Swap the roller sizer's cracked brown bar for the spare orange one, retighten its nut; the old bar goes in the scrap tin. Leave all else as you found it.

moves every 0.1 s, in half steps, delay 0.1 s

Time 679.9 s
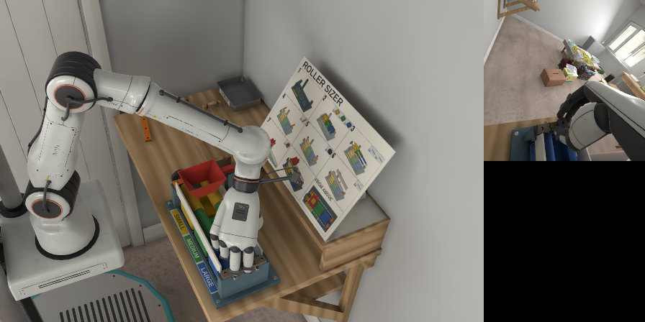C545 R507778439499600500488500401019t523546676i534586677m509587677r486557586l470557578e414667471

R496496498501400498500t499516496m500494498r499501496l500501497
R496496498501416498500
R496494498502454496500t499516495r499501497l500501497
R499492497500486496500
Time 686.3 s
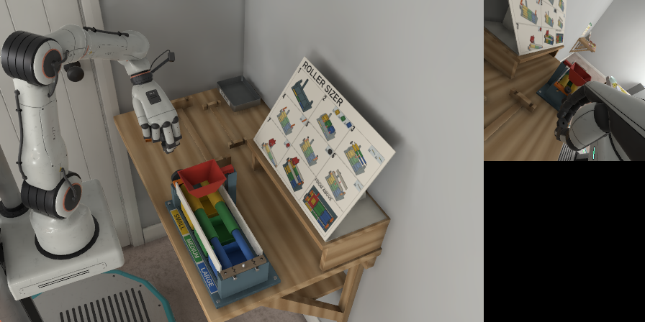C545 R448779545501600499552498414019t522547676i534586677m509588678r486561579l469560572e393664488

R489584515
R495566507502500501500
R497552503t501517495i499492498
R498538499
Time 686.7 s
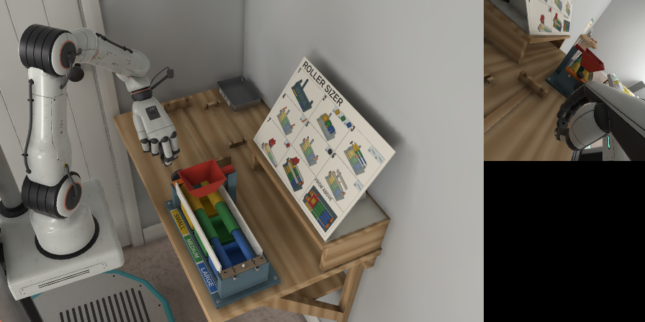C545 R445797550501600499551499414019t522547676i534586677m509588678r486561579l469560572e397668501

R499524497
R499510497502502501500
hold
hold
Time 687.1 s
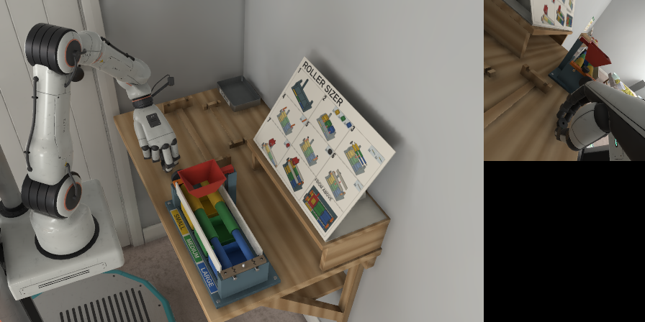C545 R445803550500600500551499414019t521547676i534585678m509588678r486561579l469560572e398670504

hold
R501500498
hold
R501502498
R501506498
R499508497
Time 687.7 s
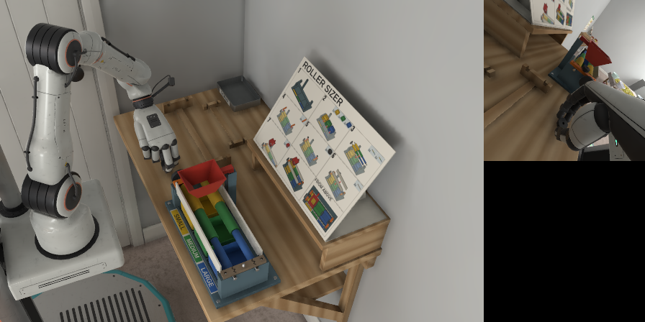C545 R445803550500600500550500414019t521547676i534585678m509588678r486561579l469560572e398670504

R499508497
R501508498
R501508498
R501508498
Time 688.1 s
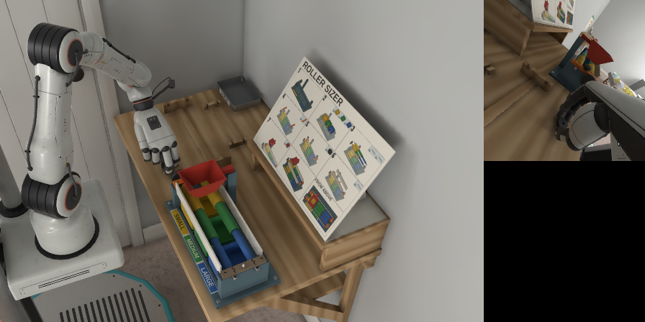C545 R445805550500600500550500414019t521547676i534585678m509588678r486561579l469560572e398670506

R501498498
R499498497
hold
hold
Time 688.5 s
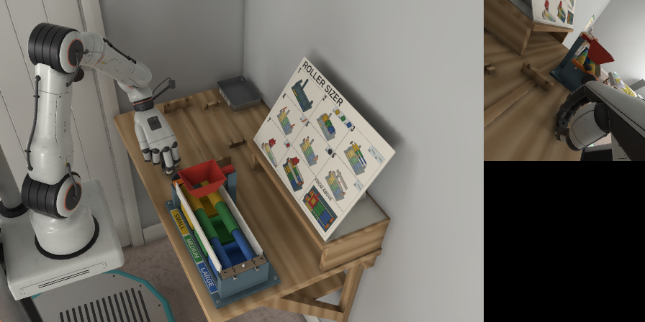C545 R445805550500600500550500414019t521547676i534585678m509588678r486561579l469560572e399671506

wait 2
Rt501515496i499493498m499491497
Rt501507498i499497499m500496499
Rt500499500i500501500m501500500
Rm500501500
Rt500499500i500502500m500502500
